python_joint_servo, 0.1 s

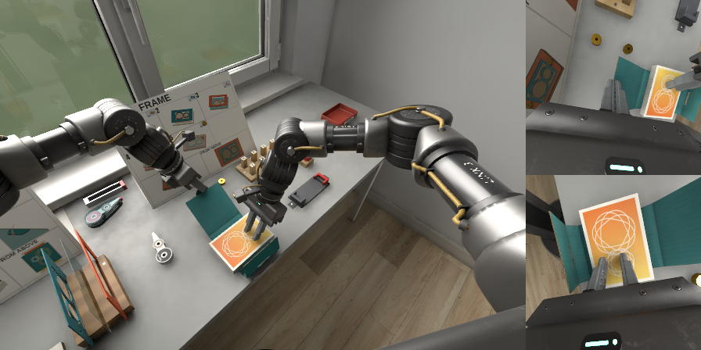R joints 77 23 -97 92 -62 9 -142, 466 -66 38, -22 38 -90, 86 50 0, 24. L joints 82 18 -91 75 -62 2 -92, 611 54 93, 9 -40 -91, -85 -51 14, 0. Torso joints 685. Base. Camera 125 -18 641, 66 -15 -74, -22 -97 0
right.servo_j([1.347, 0.396, -1.687, 1.612, -1.089, 0.151, -2.472])
right.gripper.move(0.024)
left.servo_j([1.427, 0.312, -1.583, 1.310, -1.084, 0.042, -1.598])
left.gripper.move(0.000)
torso.move(0.685)
base.move(0.000, 0.000, 0.000)

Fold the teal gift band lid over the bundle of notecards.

right.servo_j([1.335, 0.390, -1.697, 1.595, -1.081, 0.139, -2.481])
left.servo_j([1.457, 0.322, -1.564, 1.449, -1.121, -0.040, -1.499])
torso.move(0.684)
